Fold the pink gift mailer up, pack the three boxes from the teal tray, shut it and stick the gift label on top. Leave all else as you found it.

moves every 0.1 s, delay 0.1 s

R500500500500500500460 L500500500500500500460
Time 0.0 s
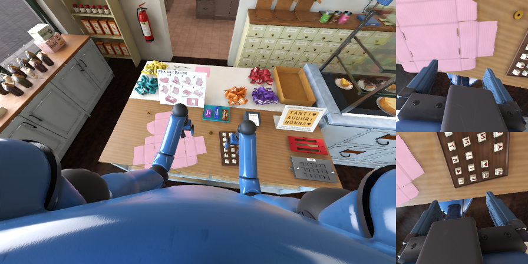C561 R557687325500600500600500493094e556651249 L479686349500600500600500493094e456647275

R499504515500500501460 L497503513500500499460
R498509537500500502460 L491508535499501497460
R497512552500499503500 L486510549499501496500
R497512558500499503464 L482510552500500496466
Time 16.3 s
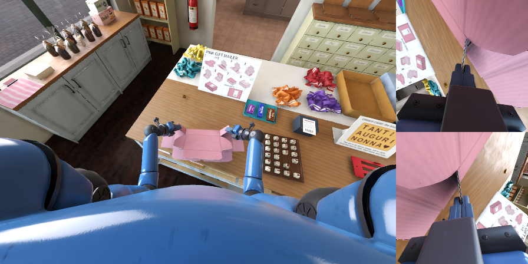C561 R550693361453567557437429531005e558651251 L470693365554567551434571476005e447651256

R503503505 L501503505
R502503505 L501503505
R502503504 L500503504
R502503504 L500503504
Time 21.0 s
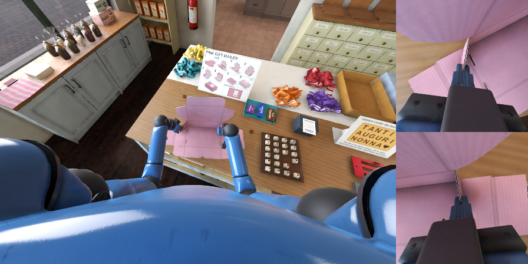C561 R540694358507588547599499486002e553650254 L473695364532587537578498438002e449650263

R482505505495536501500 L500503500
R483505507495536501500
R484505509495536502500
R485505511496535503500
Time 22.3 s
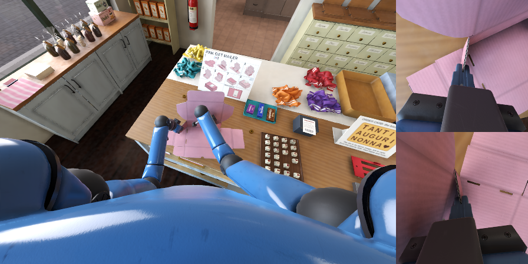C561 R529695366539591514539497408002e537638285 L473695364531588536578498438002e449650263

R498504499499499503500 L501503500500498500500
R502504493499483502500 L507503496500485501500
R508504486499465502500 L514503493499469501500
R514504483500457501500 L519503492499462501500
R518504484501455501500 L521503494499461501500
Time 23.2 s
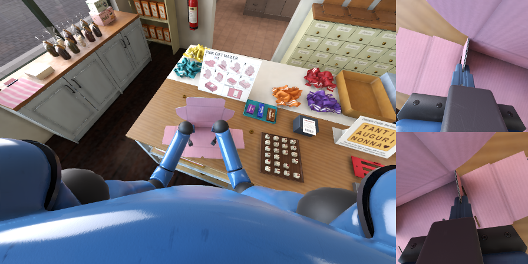C561 R541695358502590544600500495002e554650254 L486696361486589543596501529002e457649266

R520502504502459502500 L517502507496467499500
R519502507503459503500 L516502508496467499500
R514501507503469503500 L514502511495467498500
R507501505502486502500 L513502513496466498500
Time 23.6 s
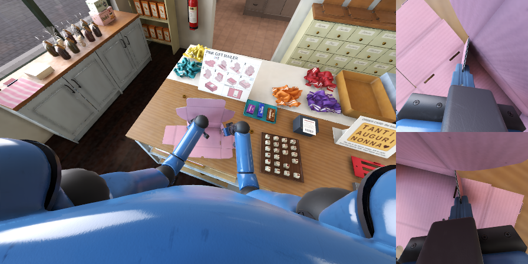C561 R548695359478589540588501547002e557650257 L491696365470590531574501568002e468643281

L509502510497473499500
L505502504497487499500
hold
hold
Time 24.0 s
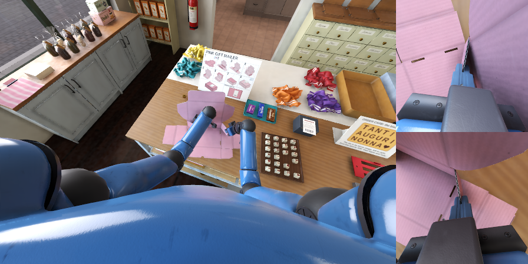C561 R550695360475588539585501553002e557650257 L494695368463591518549502587002e474637290

hold
hold
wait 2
L498503497498509499500
L493502490499525500500
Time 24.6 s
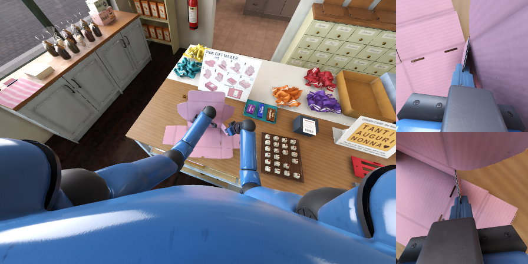C561 R550695360475588539585501552002e557650257 L494695368464591519551502586002e473639288

R497503499500505501500 L487502486500536501500
R492502497500514501500 L484502487501540501500
R489502496499521501500 L482502490502540501500
R488502496499522500500 L481501493503540501500
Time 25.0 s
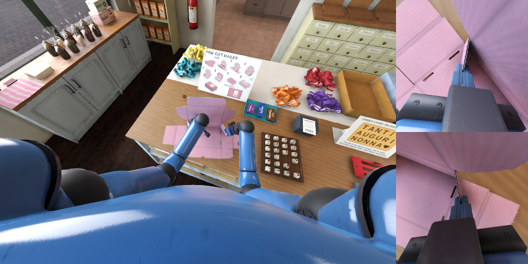C561 R548695359480588544592500540002e556650253 L489696363479591536588501548002e460648270

R488502497499522500500 L480501496504540501500
R488501497498522500500 L479500499505540500500
R491501498498517500528 L484500501504531500528
L493499502503515500500
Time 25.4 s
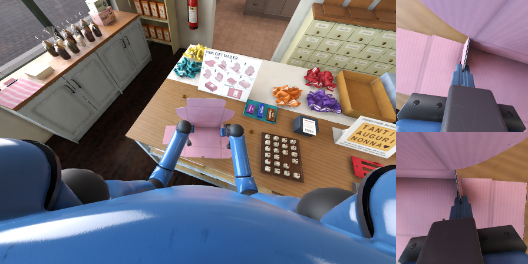C561 R543695358496588548600500508002e555651251 L480696360504589545600500491002e451651259

hold
hold
L500500500
hold
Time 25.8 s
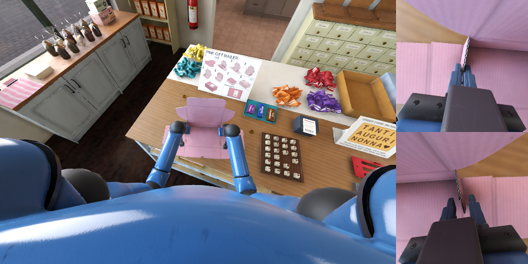C561 R542696357498588547600500505030e554651251 L479696361508589546599500484022e451651258

R499499500
hold
hold
hold
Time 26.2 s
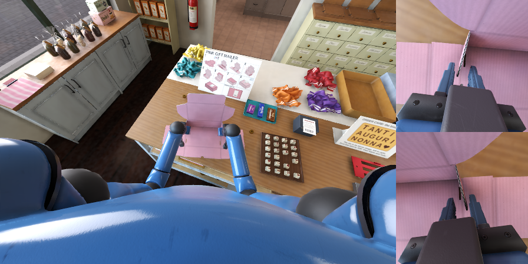C561 R542695357498588547600500505030e555651251 L479696361508588546599500484030e451651257

R500481499 L500481499
R501465495 L499465495
R503469481 L495469481
R505484466498501500515 L490484467498500500515
